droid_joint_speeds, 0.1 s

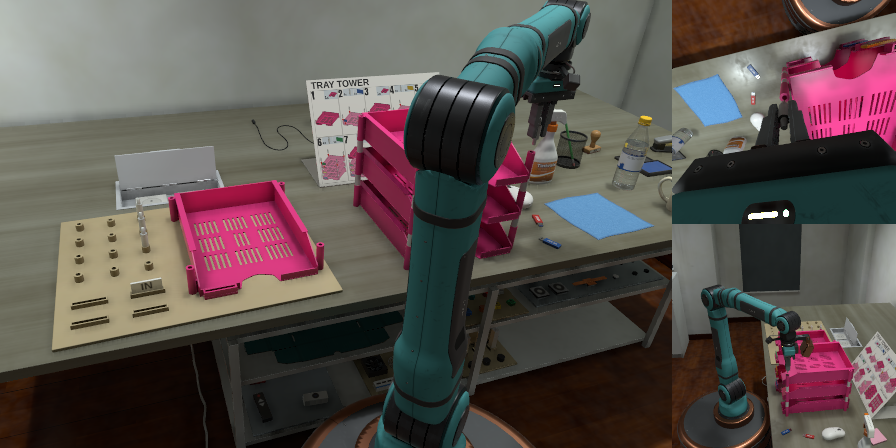R joints 59 -12 102 0 90 -52, 304 -404 302, 0 0 -100, 12 99 0, 14. Camera -483 514 734, 75 -41 -52, -46 -89 4

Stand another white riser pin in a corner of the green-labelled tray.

[0.00, 0.00, 0.05, 0.00, -0.05, 0.00, 1.00]
